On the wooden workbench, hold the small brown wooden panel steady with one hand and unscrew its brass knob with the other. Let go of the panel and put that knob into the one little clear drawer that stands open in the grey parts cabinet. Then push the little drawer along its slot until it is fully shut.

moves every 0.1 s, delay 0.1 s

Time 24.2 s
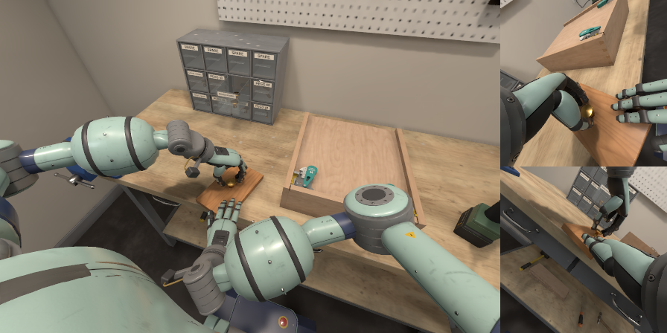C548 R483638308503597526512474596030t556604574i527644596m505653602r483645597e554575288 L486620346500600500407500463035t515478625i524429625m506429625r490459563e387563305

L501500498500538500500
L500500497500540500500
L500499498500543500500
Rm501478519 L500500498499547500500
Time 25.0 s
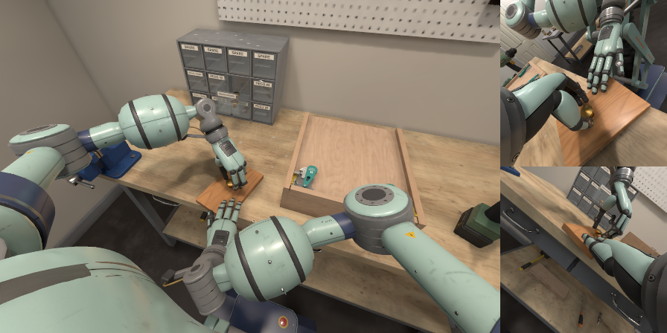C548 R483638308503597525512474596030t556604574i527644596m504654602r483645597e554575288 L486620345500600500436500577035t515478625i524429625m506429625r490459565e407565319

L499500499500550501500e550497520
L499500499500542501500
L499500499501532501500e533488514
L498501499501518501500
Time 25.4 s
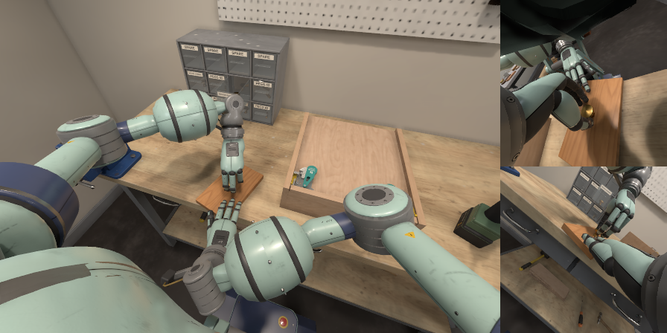C548 R483638308503597525512474596030t556604574i527644596m505653602r483645597e554575288 L486620345501600500500500600035t515478625i524429625m506429625r490459565e422565326

Rm500477519 L498499500
hold
hold
L500500499500500500500
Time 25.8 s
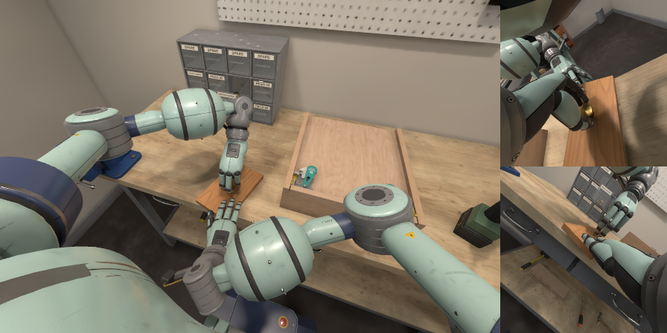C548 R483638308503597525512474596030t556604574i527644596m504653602r483645597e554575288 L486621345500600500516500599035t515478625i524429625m506429625r490459565e425562327

hold
Lt500496500i500504500m500503500
L499501498500498500500t500494500i500505500m500505500e509498503
L499501498500497500500i500505500e509494504
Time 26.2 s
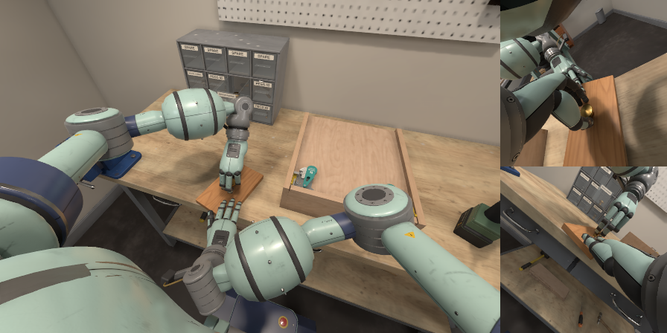C548 R483638308503597525512474596030t556604574i527644596m504653602r483645597e554575288 L486621345500600500516500599032t515477625i524430625m506430625r490459565e425562327

L499500499500497500500t500499500i500505500m500505500e509494504
L499499499500495500500i500505500m500505500e508497503
L499500499500492500500t500497499i500501500m500499500
L499499499500484500500t501486497i499504499m500503499r500500499
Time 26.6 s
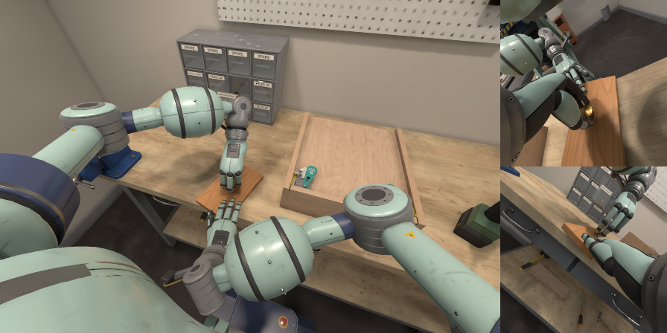C548 R483638308503597526512474596030t556604574i527644596m505653602r483645597e554575288 L486621344500600500509500600026t515477625i524436626m506436625r490459565e424559328

L499499499500473499500t503476493i498508497m500507496r500500497
L499499499500461499500t504470490i498513495m499511495
L499499498501451499500r500500497
L500499498501445500500i498513495m499510496r500500497
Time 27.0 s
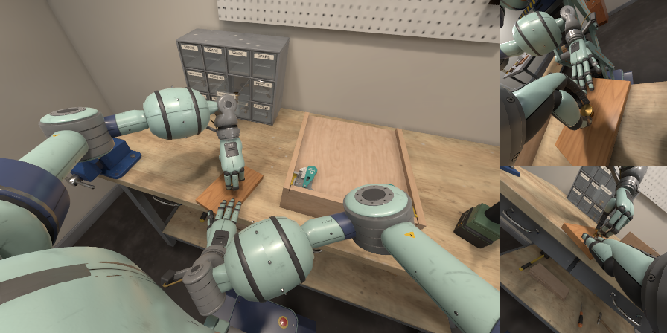C548 R483638308503597526512474596030t556604574i527644596m504653602r483645597e554575288 L486621345500600500466500594023t513474624i524436625m506436624r490459563e416560325

L500499498500443500500t506472491i498513496
L500498498500445499500r500500497
L500498498500450499500t507471490r500499497
L501498498500454499500e480493487
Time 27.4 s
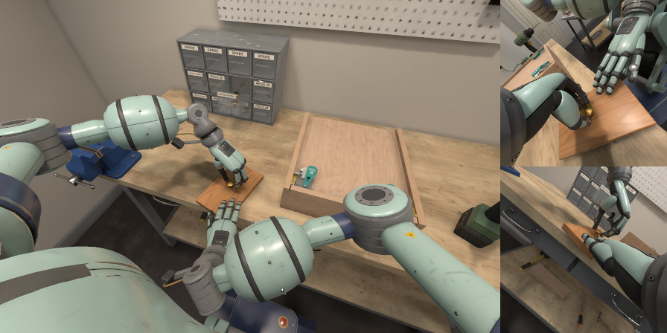C548 R483638308503597526512474596030t556604574i527644596m504653602r483645597e554575288 L487621345499600500409499541022t513474624i524436625m505437624r490459559e399560315

L501498498500458499500t507472491r500499498
L501498499501461499500e491504491
L501498499501463499500t506474491i497513496m500508497r500499498e497517491
L500498499500463499500e501525491
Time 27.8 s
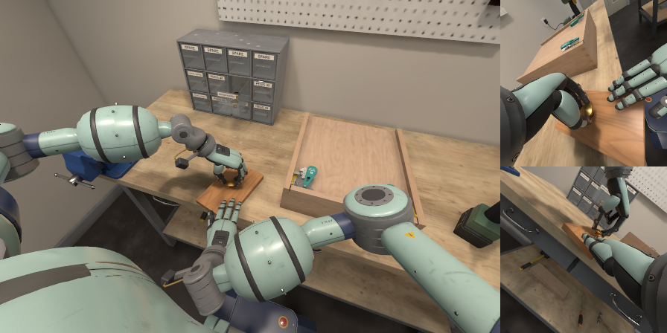C548 R483638308503597526512474596030t556604574i527644596m504653602r483645597e554575288 L486620345499600500401499483022t514473624i525436625m505437624r490458557e390558309

L500498500500463500500t506475492e505530492
L501498500501461500500e511537493
L500498499501456500500e520549491
L499499499501450500500t504476492m501507497
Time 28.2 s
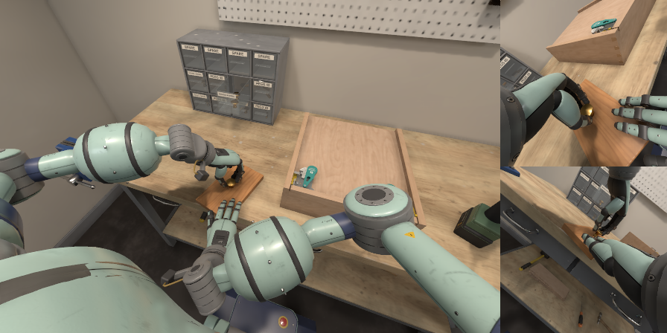C548 R483638308503597526512474596030t556604574i527644596m504653602r483645597e554575288 L486620346499600499425499434022t515473624i524435625m505437624r490457556e388568303

L499499498501453500500e534543501
Rm502478518 L500500498502461500500
L500500498501476500500
hold
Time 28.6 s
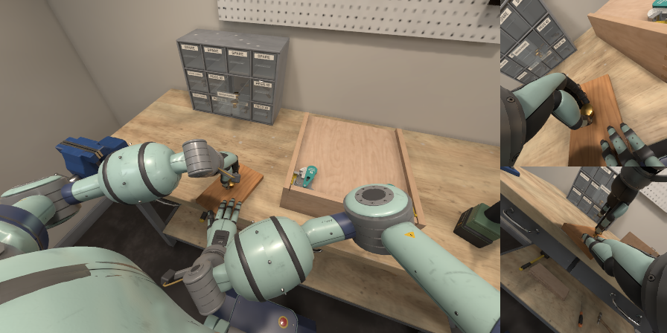C548 R483638308503597526512474596030t556604574i527644596m504653602r483645597e554575288 L486620345500600500476500403022t515473624i524435626m506437624r490457556e397584301

hold
Lt503480494i498512496m500507498
L500500500500501500500t501491498i499505499m500503499
L499499500500503500500t500501500i500499500m500499500
Rm501478519 L499499499500506500500
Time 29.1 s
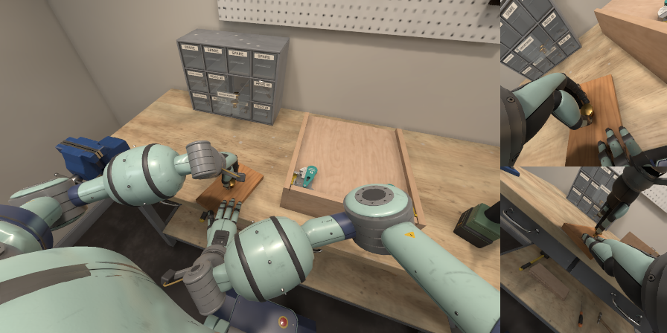C548 R483638308503597526512474596030t556604574i527644596m505653602r483645597e554575288 L486620345500600500479500402023t514473624i524435626m506436625r490457556e400586301

L500499500500515500500i500499500m500499500
L500499500500527500500t500501500m500499500
L500499500500538500500t500502500i500498500m500498500
L500499500500544500500t500505500i500494500m500494500r500501502e484470507
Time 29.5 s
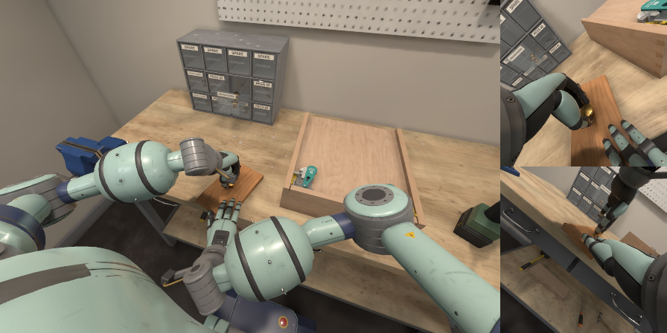C548 R483638308503597525512474596030t556604574i527644596m505654602r483645597e554575288 L486620345500600500457500409027t515475625i524433626m506434625r490457556e395582300

L500499501500544500500t500503500i500495500m500494500r500501505e490464514
L500499501500540499500i500497500r500503506e497466517
L500499500499537499500t500499500m500499501r500502506
L500500498499536500500i500501500r500501505e511489517
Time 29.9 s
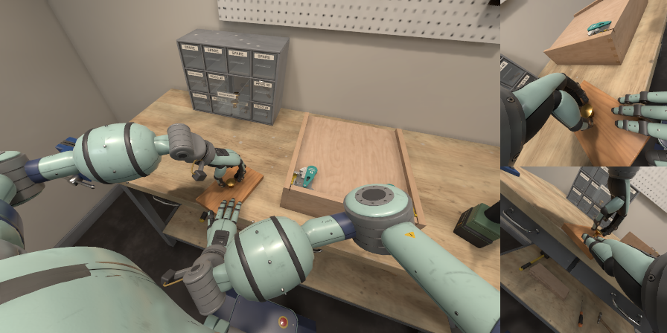C548 R483638308503597525512474596030t556604574i527644596m504653602r483645597e554575288 L486620345500600501413500450036t515479625i524428626m506428625r490459560e388567303

L500500497500537500500r500500504
Rm500477519 L500499498500538500500
L500500498499541500500
L500500498499544500500
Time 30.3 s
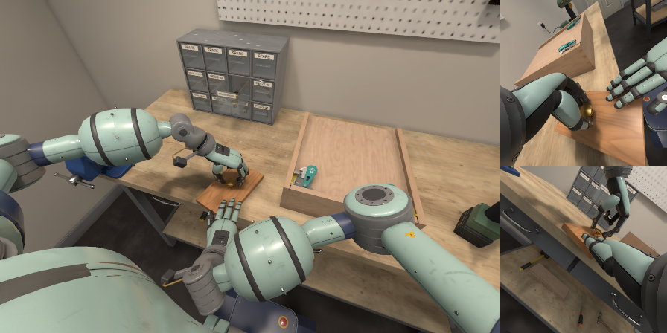C548 R483638308503597526512474596030t556604574i527644596m504654602r483645597e554575288 L486620345500600501400499501034t515478625i524429626m506429626r490460565e391563308

L500500498500548500500
L500499499500550500500
L500499499500552500500
L500500499499552500500e553501527
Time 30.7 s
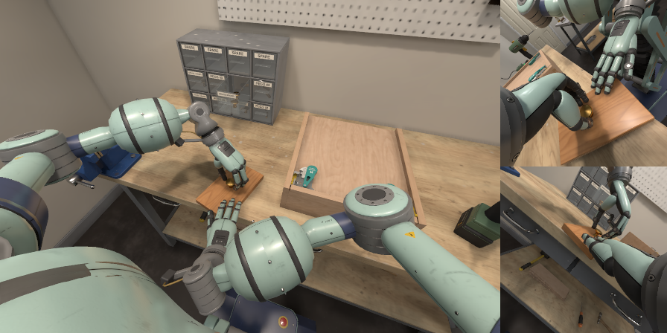C548 R483638308503597526512474596030t556604574i527644596m504653602r483645597e554575288 L486620345500600501423500564034t515478625i524429626m506429626r490460566e403567316

L499500498500551501500
Rm501478518 L499499498500550501500
L499500498500542501500e541491517
L499501499501531501500e531484515
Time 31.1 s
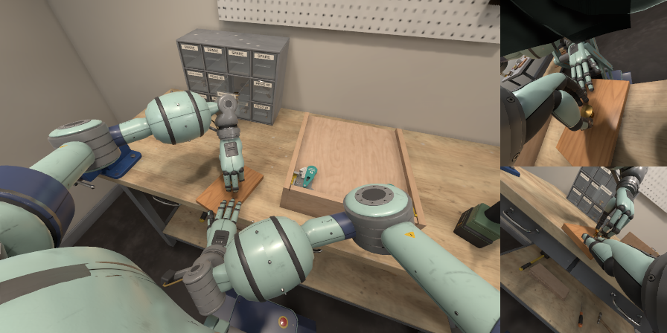C548 R483638308503597526512474596030t556604574i527644596m504653602r483645597e554575288 L486621344501600500486500599034t515478625i524429626m506429626r490460566e419566324

L498500500501518501500
hold
hold
hold
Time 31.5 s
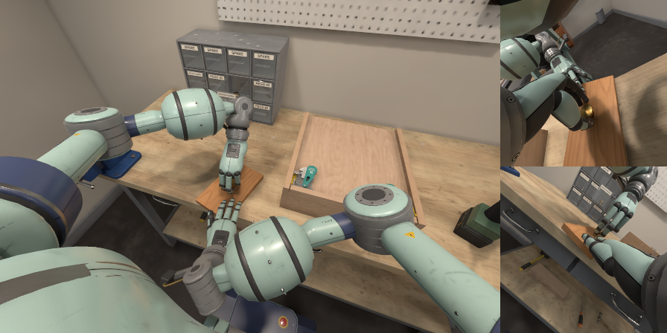C548 R483638308503597526512474596030t556604574i527644596m505653602r483645597e554575288 L486621344500600500516500599034t515478625i524429626m506429626r490460566e425562327

hold
L500500499
hold
L500501499
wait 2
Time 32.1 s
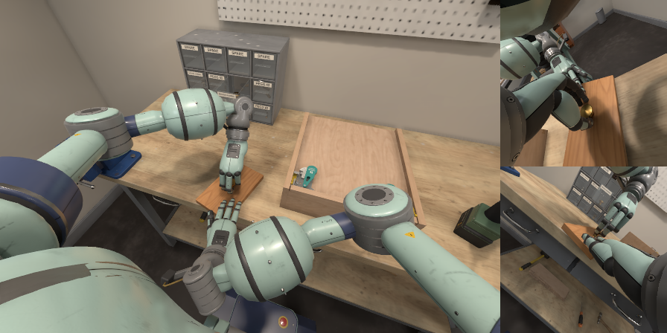C548 R483638308503597526512474596030t556604574i527644596m504653602r483645597e554575288 L486621344500600500516500599034t515478625i524429626m506429626r490460566e425562327

hold
L499500499500499500500t500496500i500505500m500504500
L499499500500498500500t500494500i500507500m500506500
L499499500500497500500t500498500i500507500
L500500499500496500500t501500500i500506500m500506500
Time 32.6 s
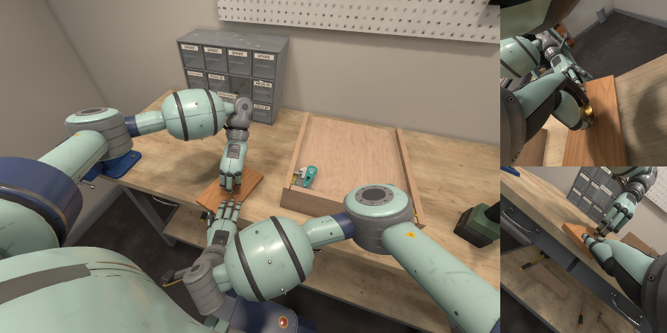C548 R483638308503597526512474596030t556604574i527644596m504653602r483645597e554575288 L486621345500600500514500599029t514476625i524432626m506432626r490460566e425562327

L500500498500494500500t501493499i499504499m500503499
L499500499500489500500t502481495i498508497m500506497r500499498
L499500499500478499500t503471491i498512496m500509495r500500497
L499499499501467499500t503471490i498513495m499510495e486502495
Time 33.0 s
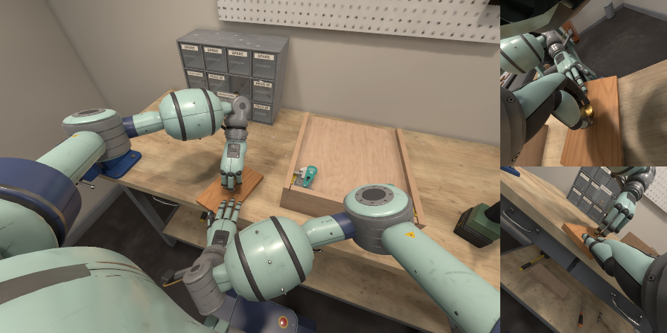C548 R483638308503597526512474596030t556604574i527644596m504653602r483645597e554575288 L486621345500600500505500600024t514475625i524436626m506436625r490460565e423563327

L500499499501456500500t504471490i498514495m499511495r500500497
Rm501479519 L500499498500448500500r500500497
L500498498500444499500m500511496e465502482
L500498499501444499500t505472490m500510496r500500497
